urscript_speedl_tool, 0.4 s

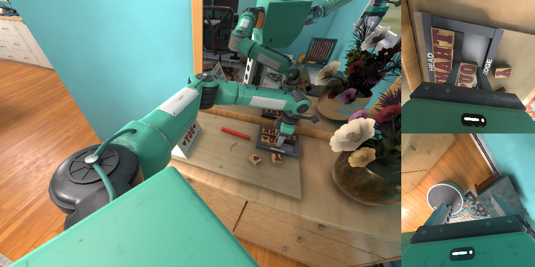R 524 266 -232, 0 100 0, 64 0 -76, 110. L 365 559 519, 0 100 -1, -37 -1 -93, 41. Base. Head 50 44. Camera 613, 0 70 71, 100 0 0

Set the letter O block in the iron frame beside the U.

speedl(in_tool([0.000, 0.000, 0.000, 0.00, 0.00, 0.00]), a=5) # right
rq_move(0) # right
speedl(in_tool([0.000, -0.001, 0.001, -0.01, 0.00, 0.00]), a=5) # left
rq_move(125) # left
set_base([0.000, 0.000, 0.000])
set_head([0.00, 0.00])
